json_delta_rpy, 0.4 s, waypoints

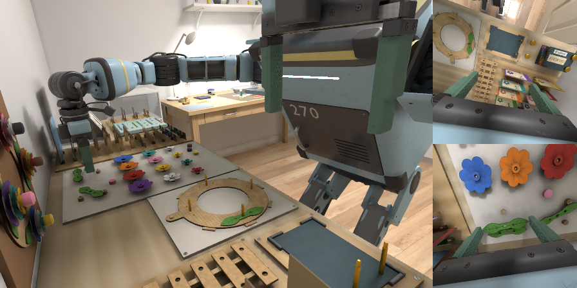R 663 -337 40, 1 0 -100, 1 100 1, 99. L 490 263 240, 0 0 -100, 0 100 0, 110. Base. Camera 712 424 298, -50 -80 -33, -83 55 -7

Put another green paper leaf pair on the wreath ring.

{"right": {"position": {"x": -54.6, "y": 137.8, "z": 16.7}, "rotation": {"roll": 0.0, "pitch": 0.5, "yaw": -1.3}, "grip": 0.88}, "left": {"position": {"x": -0.3, "y": 0.2, "z": 0.0}}, "base": {"forward": -0.2, "left": -0.2, "turn_left": 0.0}}
